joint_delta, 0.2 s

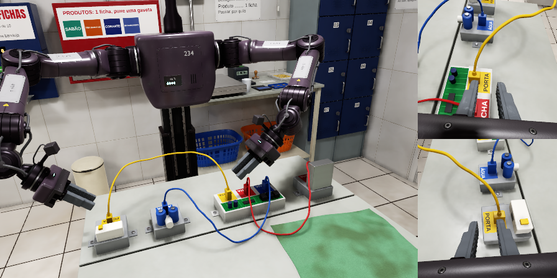R joints 105 65 -129 75 -49 59 -158, 515 -338 104, 2 75 -67, 100 -1 3, 26. L joints 96 52 -117 99 -25 31 -120, 508 77 100, 2 -77 -64, -100 -2 0, 26. Torso joints 771. Base. Camera 1199 -200 520, -89 25 -39, 28 96 -5

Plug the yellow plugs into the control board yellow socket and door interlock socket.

R611571475600393431477540 L565547504603430454530540 B500500500
